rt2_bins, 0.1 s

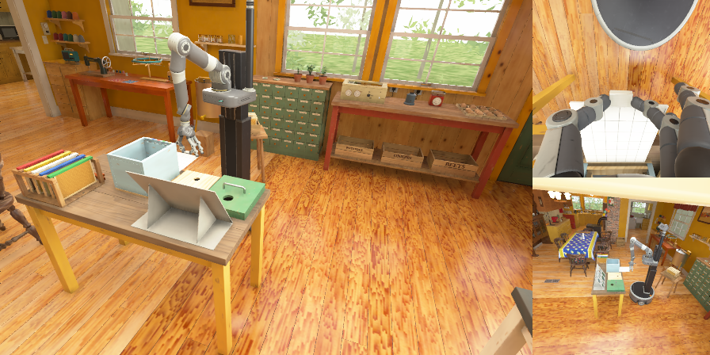R 366 -53 34, 7 5 -100, -21 98 3, 33, tips 0 -30 175, 30 96 176, 0 26 177, -30 95 177. Base. Camera 1599 1306 844, -75 -44 -49, -53 85 4

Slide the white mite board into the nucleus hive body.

0 129 127 127 128 127 129 224 128 128 128 128 128 128 128 128 128 128 128 128 128 128 128
